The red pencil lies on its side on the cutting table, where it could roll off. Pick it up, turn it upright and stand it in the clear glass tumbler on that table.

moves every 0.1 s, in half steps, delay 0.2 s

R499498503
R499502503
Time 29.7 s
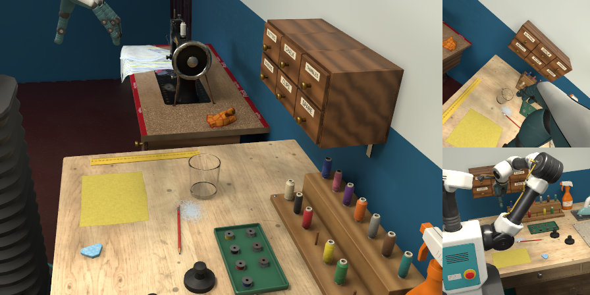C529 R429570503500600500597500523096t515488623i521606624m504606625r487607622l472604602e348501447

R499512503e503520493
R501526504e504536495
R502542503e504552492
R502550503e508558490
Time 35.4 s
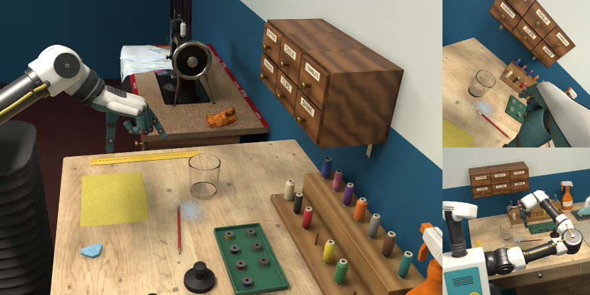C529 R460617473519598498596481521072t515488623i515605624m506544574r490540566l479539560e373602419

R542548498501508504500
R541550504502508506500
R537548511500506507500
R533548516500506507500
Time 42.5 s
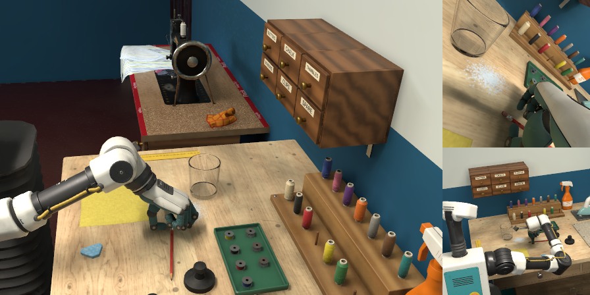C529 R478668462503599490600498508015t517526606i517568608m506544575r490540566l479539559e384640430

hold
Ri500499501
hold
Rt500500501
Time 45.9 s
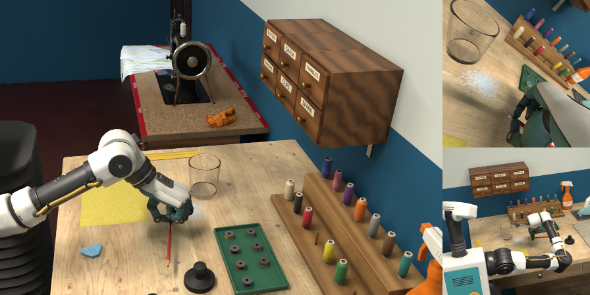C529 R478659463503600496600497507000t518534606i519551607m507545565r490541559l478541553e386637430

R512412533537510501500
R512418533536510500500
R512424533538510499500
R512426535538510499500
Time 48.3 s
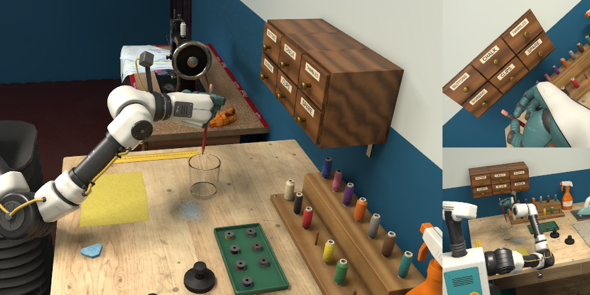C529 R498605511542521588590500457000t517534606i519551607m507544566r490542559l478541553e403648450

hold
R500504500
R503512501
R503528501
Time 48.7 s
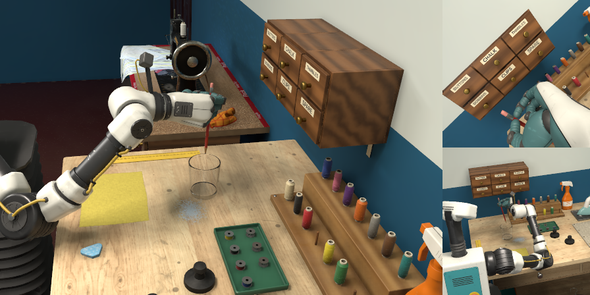C529 R498605512544518588589500455000t517533606i519551607m507544568r490541560l478540555e403649451

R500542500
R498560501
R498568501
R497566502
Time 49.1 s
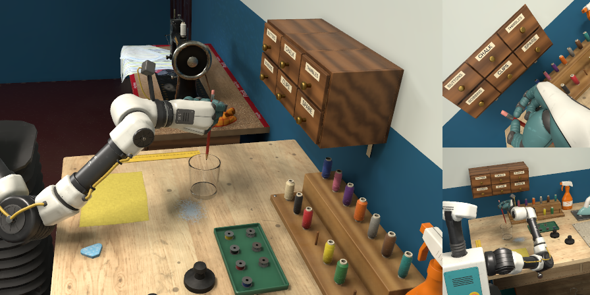C529 R499610512544519588589500455000t517533606i519551607m507544568r490541560l478540555e401652451

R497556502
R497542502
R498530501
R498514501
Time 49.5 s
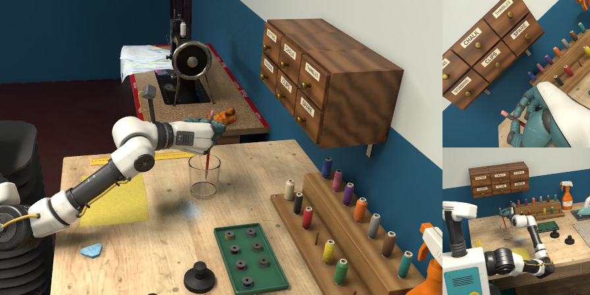C529 R499624512544519588589500455000t517533606i519551607m507544568r490541560l478540555e396657450

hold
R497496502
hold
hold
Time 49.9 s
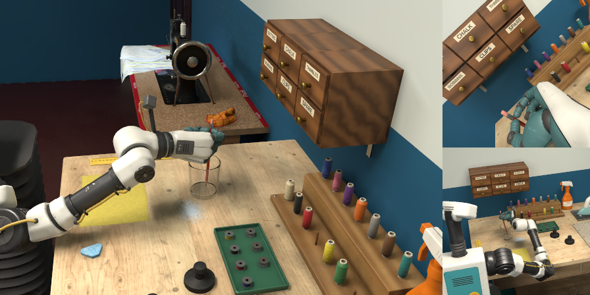C529 R499628511544519588589500455000t517533606i519551607m507544568r490541560l478540555e394659450

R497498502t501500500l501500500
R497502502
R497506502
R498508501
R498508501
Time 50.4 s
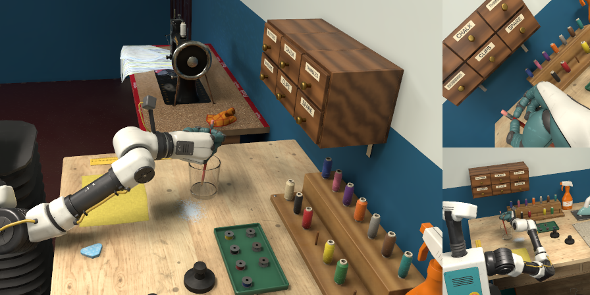C529 R499629512544519588589500455000t518533606i519551607m507544568r490541560l479540555e394659450

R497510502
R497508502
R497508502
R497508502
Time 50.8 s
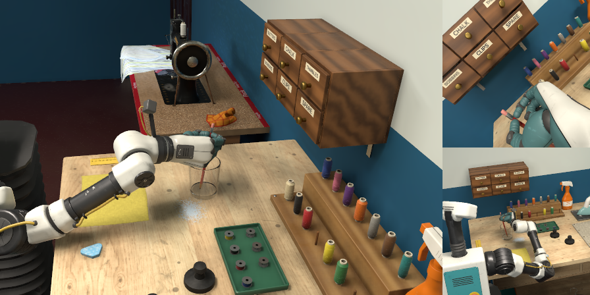C529 R499631511544519588589500455000t518533606i519550607m507544568r490541560l479540555e393660451

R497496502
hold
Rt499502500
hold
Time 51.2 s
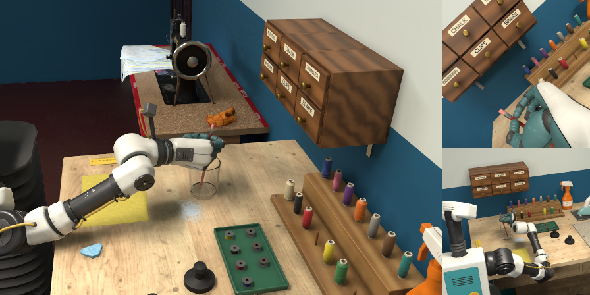C529 R499632512544519588589500455000t518533606i519550607m507544568r490541560l479540555e392661451

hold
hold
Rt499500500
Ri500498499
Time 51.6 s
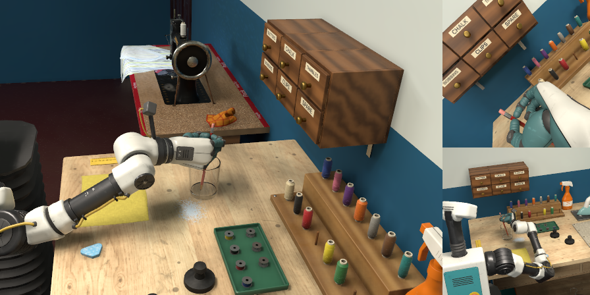C529 R499632512544519588589500455000t518534607i519551608m507544568r490541560l479540555e392660451

Rt500499500i500501500
Rt500498500i499502500
Rt500495501i499505500
Rt500491501i498514500m500500502r500500502l500500501
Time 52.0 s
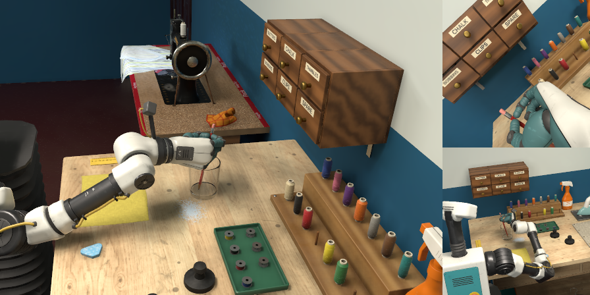C529 R499632512544519588589500455000t517533607i519551608m507544568r490541560l479540555e392660451

Rt500495501r500499503l500499502
Rt500499499m500501503r500499504l500498503
Rm500500504r500499503l501499503
R496490498t499491500i499513500m500500504r500500502
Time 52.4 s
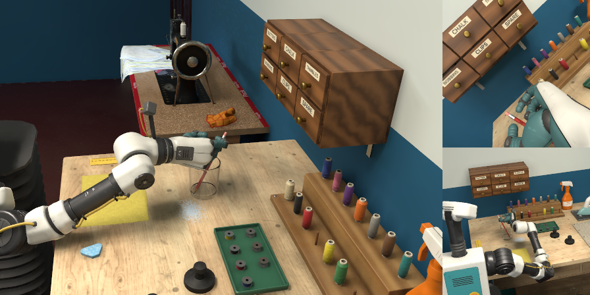C529 R499632512544519588589500455013t517526608i518564608m507544569r490541562l478540556e392660451

R492482491t497485509i497521513r500500502
R485468478t498478516i498531518l500500501
R478458464t499470515i499527514l500500501
R471444447t500475508
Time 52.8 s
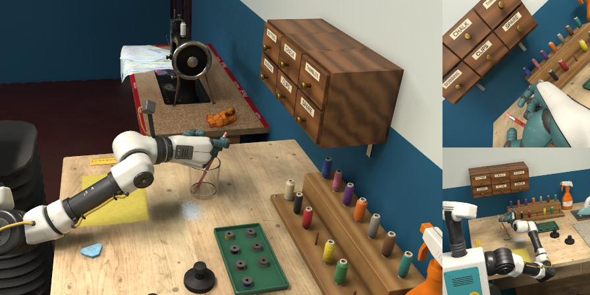C529 R499630510544519588589500455031t516517612i515581616m507544573r490540565l479539558e392659450

R464436435i501507498
R461436432t499494499
R465444437
R472456451t500499500
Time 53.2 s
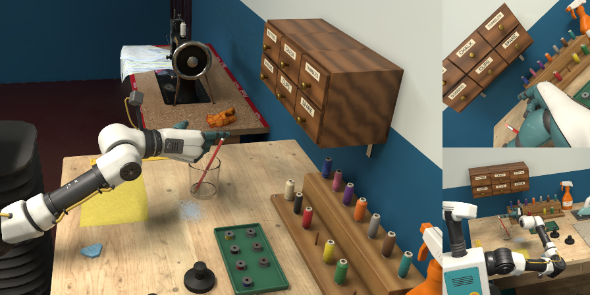C529 R493620499544519588589500455069t515489623i515601625m507544574r490540566l479539559e388648437

R479466466
R488480482
R494488494
hold
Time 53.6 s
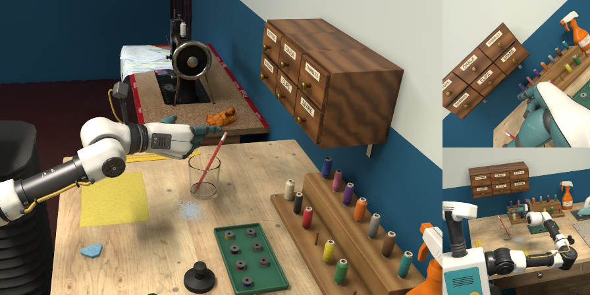C529 R488612490544519588589500455070t515488623i515601625m507544574r490540566l479539559e379628424

hold
hold
hold
hold
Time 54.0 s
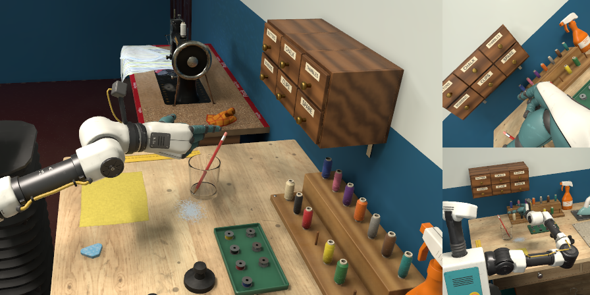C529 R488612489544519588589500455070t515488623i515601625m507544574r490540566l479539559e378625422

hold
hold
hold
hold
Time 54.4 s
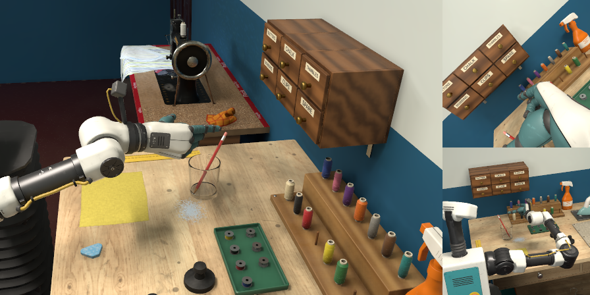C529 R488612489544519588589500455070t515488623i515601625m507544574r490540566l479539559e378625422

hold
hold
hold
hold
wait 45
done
